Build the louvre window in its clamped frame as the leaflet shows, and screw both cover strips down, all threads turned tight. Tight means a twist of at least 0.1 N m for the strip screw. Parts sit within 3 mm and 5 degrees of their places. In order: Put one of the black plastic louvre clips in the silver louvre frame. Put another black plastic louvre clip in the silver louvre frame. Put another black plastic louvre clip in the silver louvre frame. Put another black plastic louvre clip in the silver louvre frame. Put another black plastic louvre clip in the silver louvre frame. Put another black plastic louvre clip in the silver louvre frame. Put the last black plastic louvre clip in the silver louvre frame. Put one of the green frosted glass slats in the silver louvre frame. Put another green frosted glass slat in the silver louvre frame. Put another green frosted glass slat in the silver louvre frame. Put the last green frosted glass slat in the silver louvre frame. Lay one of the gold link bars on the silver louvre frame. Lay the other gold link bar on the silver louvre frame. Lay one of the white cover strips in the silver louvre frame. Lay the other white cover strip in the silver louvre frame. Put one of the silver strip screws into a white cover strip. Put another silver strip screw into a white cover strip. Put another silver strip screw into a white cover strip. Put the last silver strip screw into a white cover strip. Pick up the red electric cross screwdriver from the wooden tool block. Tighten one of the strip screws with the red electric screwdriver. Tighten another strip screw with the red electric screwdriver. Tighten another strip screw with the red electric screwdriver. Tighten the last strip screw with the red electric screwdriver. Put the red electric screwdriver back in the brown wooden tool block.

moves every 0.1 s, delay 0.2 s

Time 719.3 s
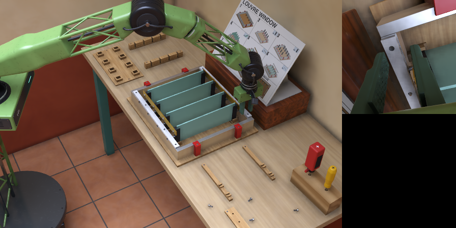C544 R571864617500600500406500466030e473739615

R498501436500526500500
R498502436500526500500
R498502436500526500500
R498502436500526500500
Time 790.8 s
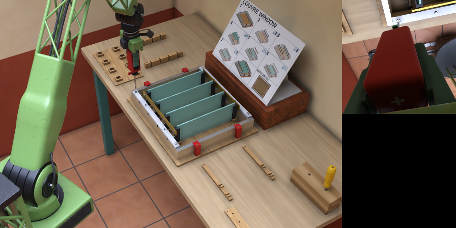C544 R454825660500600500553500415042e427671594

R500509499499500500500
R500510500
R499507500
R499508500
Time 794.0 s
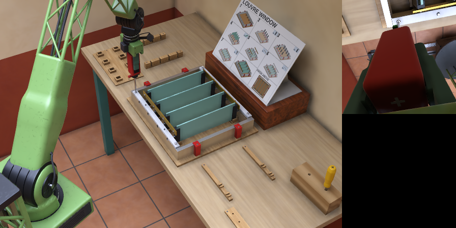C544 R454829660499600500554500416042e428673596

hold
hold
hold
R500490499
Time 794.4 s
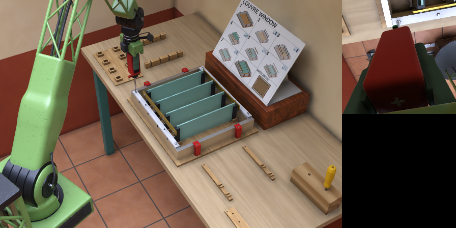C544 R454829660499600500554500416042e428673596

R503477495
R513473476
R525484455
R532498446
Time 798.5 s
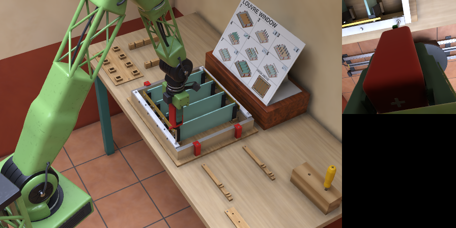C544 R497829581499600499553500415042e461660552

R500506499
hold
hold
hold
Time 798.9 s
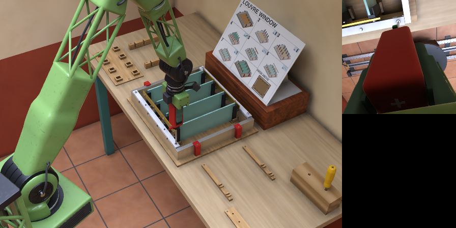C544 R497829581499600499553500415042e461660552

hold
hold
hold
hold
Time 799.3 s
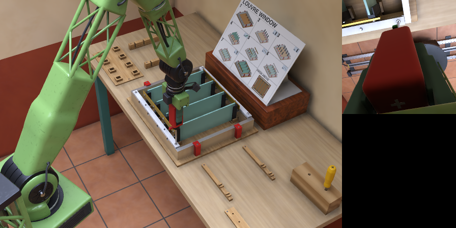C544 R497830580499600499553500415042e462660552

hold
R501504500
hold
hold
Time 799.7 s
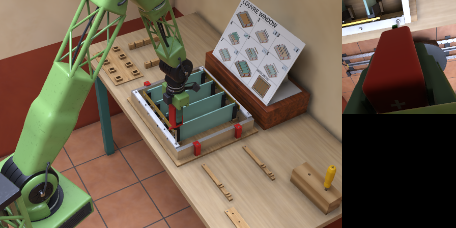C544 R496830580498600499554500416042e462661552

hold
hold
hold
R501489500
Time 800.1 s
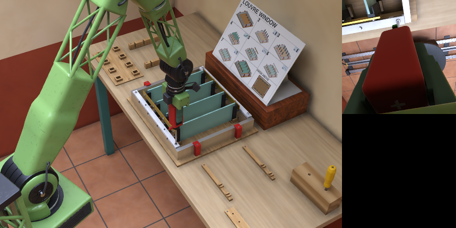C544 R496830581498600498555500417042e462661552

R505476502
R523473512
R542487523
R555499531
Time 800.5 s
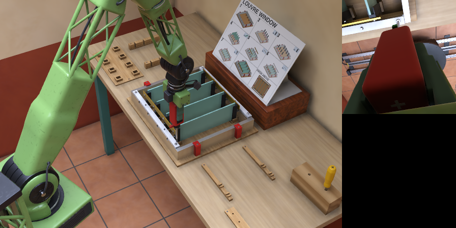C544 R498823581499600499553499415042e459658549

R556499531
R556499531
R557502532
R556501531
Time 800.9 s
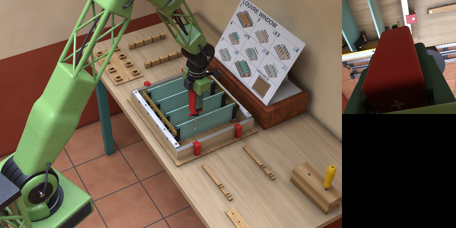C544 R522822594498600498553499415042e470667554

R556500531
R557501531501501499500
R556502531
R554501530
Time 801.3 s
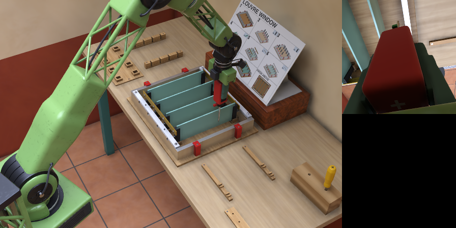C544 R546822608498600498553499415042e483680561

R550501529
R538504522
R524507514
R511505506
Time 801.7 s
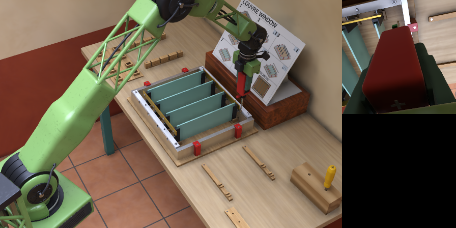C544 R569823620498600499553500415042e494694567

hold
hold
hold
R500504500
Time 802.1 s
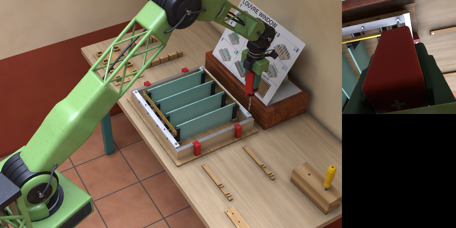C544 R573825622499600499553500415042e496697568

R499509500499500501500
R499510500
R500509500
R500506499
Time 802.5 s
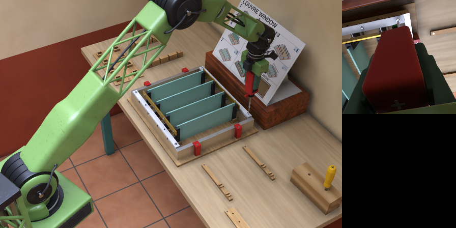C544 R573828622498600498553499415042e497699569

R500507500
R500508500
hold
hold
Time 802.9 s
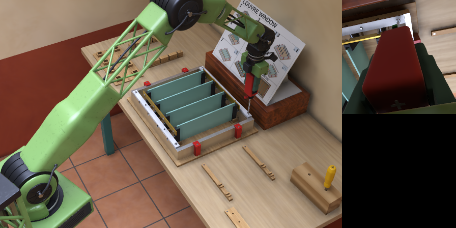C544 R573829623498600498553500415042e497699569

hold
hold
R500508500
hold
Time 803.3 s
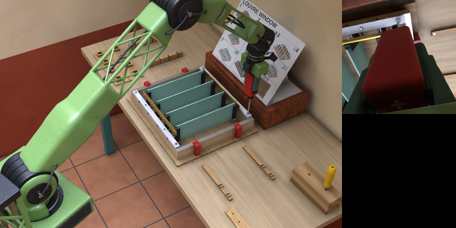C544 R573829623498600499553500415042e498699569

R500508500
hold
hold
R500508499
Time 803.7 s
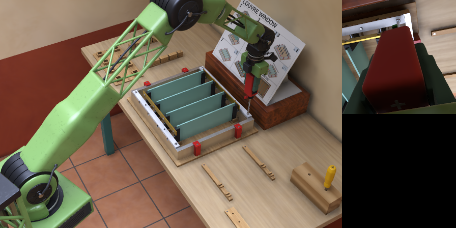C544 R573829623498600498553500415042e498699569

hold
R500508500
hold
R500508500
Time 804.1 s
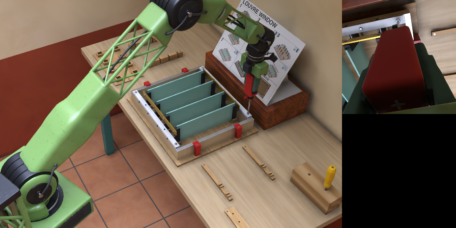C544 R573829622498600499553500415042e498699569

hold
hold
hold
hold
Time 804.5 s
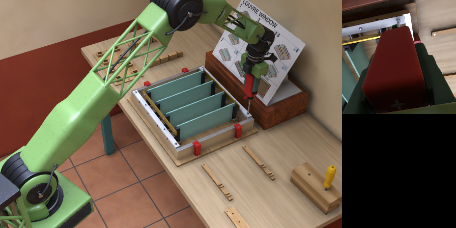C544 R573830623498600498553500415042e498699569

R500507500
hold
hold
hold
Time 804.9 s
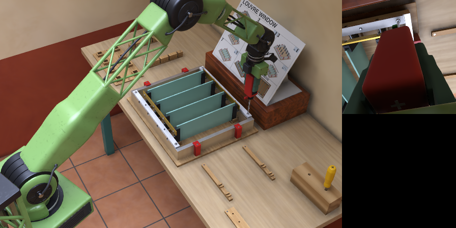C544 R573830623498600498553500415042e498700569

hold
hold
hold
hold
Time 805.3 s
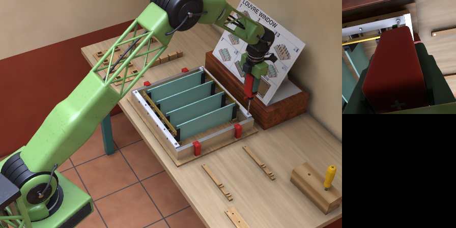C544 R573830623498600498553500415042e498700569

hold
hold
hold
R501489498500502500500
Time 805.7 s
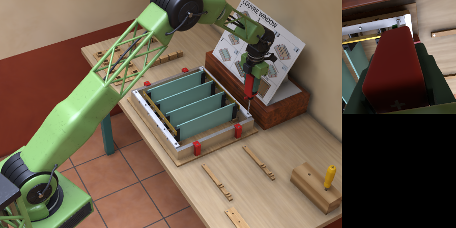C544 R573830623498600498554500416042e498700569

R505475494500500500500
R522471477500494500500
R537483461500487499500
R538501463500487500500
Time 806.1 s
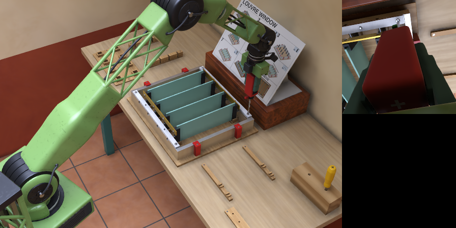C544 R575824621498600498556500417042e498697565

R526501474500491500500
R511497487500495500500
R504500496
hold
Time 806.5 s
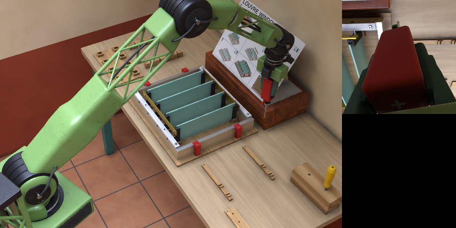C544 R589822606498600498568500427042e505699558

hold
B500499498
B497493489
B493483473
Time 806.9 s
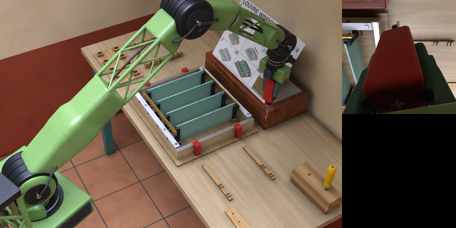C544 R589822606498600498569500427042e505699557

B491472456
B489466446
B490466446
B494471455
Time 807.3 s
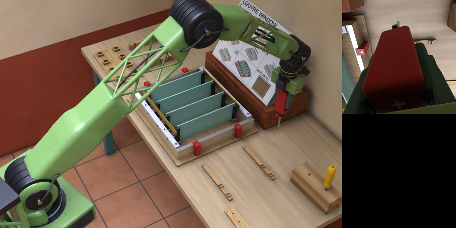C544 R605823576498600498561500421042e519699532

B496481471
hold
hold
hold
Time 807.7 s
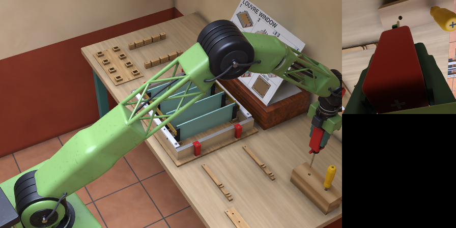C544 R622823538497600499552501414042e529699509

hold
hold
hold
R500510500
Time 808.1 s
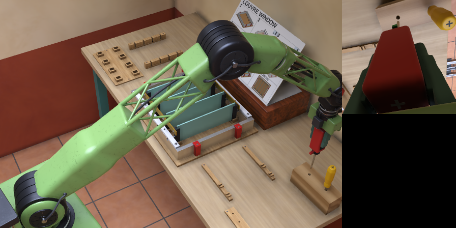C544 R621822540498600499552500415042e528699511

R500520500
R500516501
hold
R499498500
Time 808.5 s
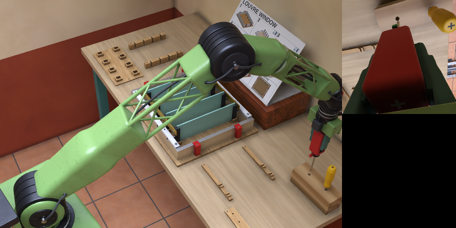C544 R621828540498600499552500415042e530702511

hold
hold
hold
hold
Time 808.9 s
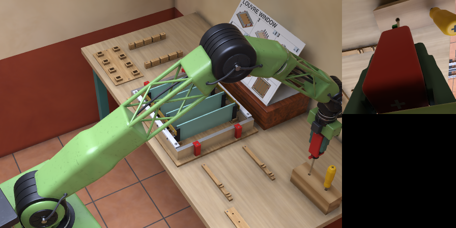C544 R621828540498600499552500415042e530702511

R499499501
hold
hold
hold
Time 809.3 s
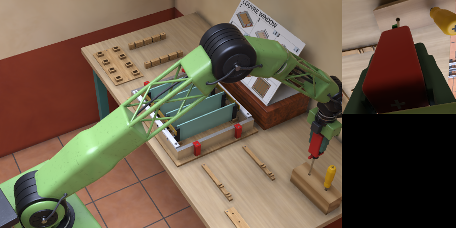C544 R621828541498600499552500415042e530702512

R500504500
R501510500
R501513501
R500512500
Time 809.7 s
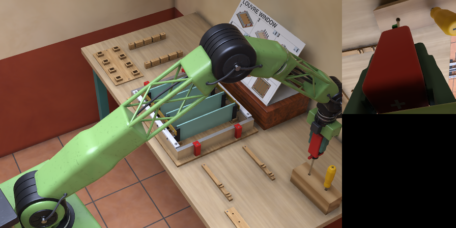C544 R621831541498600499552500415042e531703512

R499515500
R500520500
R500523500
R500522500
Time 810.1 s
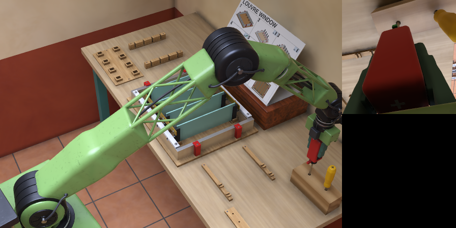C544 R621838541498600499552500415042e533707513

R500516500
R500511500
R500505500
R500501500
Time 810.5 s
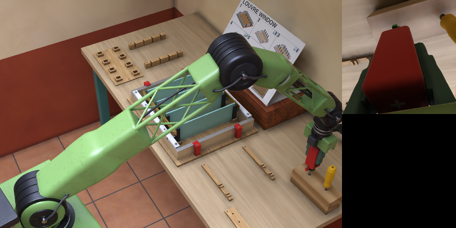C544 R621846541498600499552500415042e536711514

hold
hold
R500500500500500500520
hold
hold
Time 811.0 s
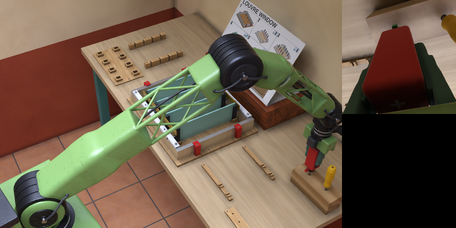C544 R621847541498600499552500415042e536712514

hold
hold
hold
R500494500
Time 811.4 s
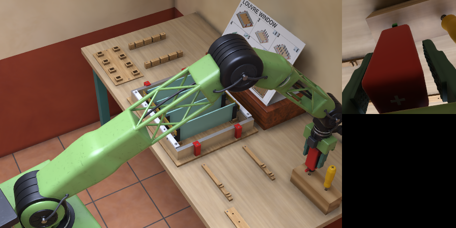C544 R621847541498600499552500415062e536712514

R500482500
R500471500
R500466500
R500463500500500500528
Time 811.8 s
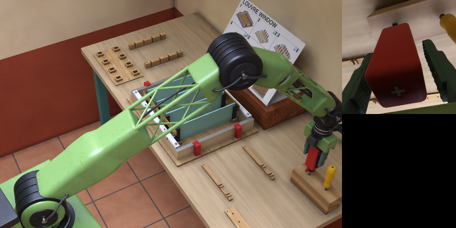C544 R621841541498600499552500415062e534708513

R499463500
R500466500
R500473500
R500482500
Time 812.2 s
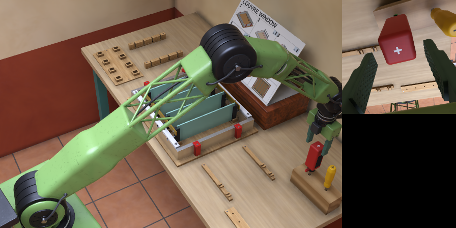C544 R621825541498600499552500415075e529700511

R500492500
hold
hold
hold
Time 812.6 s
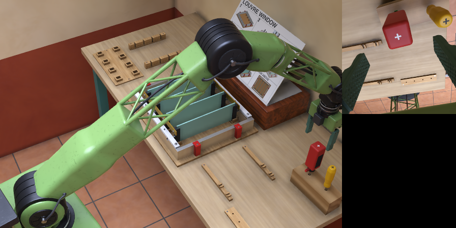C544 R621819541498600499552500415090e527698511

hold
hold
hold
hold
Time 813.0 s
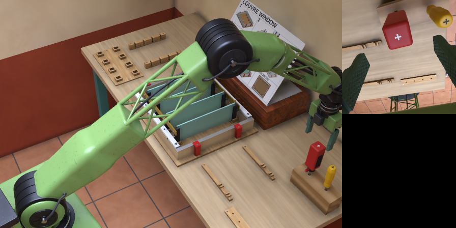C544 R621819541498600499552500415090e527698511

hold
hold
hold
hold
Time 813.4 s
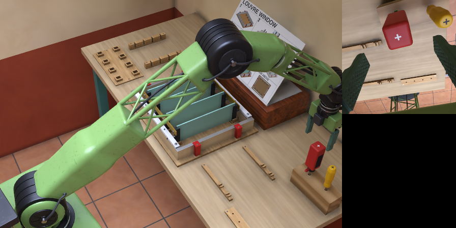C544 R621819541498600499552500415090e527698511

done
